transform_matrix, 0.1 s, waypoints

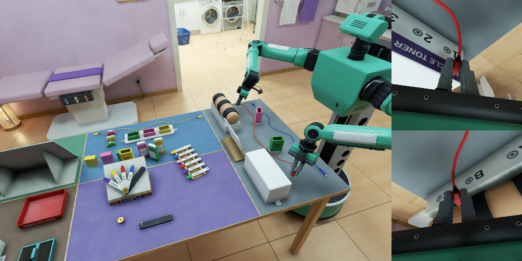R 583 -278 936, 30 -17 -94, 50 87 0, 13. L 605 348 938, 31 15 -94, -44 90 -1, 13. Base. Camera 1194 845 1732, -20 -75 -63, -95 30 -5
right matrix: -0.813 0.501 0.296 0.583 0.472 0.865 -0.170 -0.278 -0.341 0.001 -0.940 0.936; gripper: 0.013
left matrix: -0.842 -0.440 0.313 0.605 -0.415 0.898 0.147 0.348 -0.345 -0.006 -0.938 0.938; gripper: 0.013
base: 0.000 0.000 0.000

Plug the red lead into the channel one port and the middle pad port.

right matrix: -0.905 0.270 0.328 0.576 0.253 0.963 -0.092 -0.276 -0.341 -0.001 -0.940 0.907; gripper: 0.000
left matrix: -0.920 -0.200 0.337 0.595 -0.189 0.980 0.065 0.343 -0.344 -0.004 -0.939 0.907; gripper: 0.000
base: 0.000 -0.001 0.001
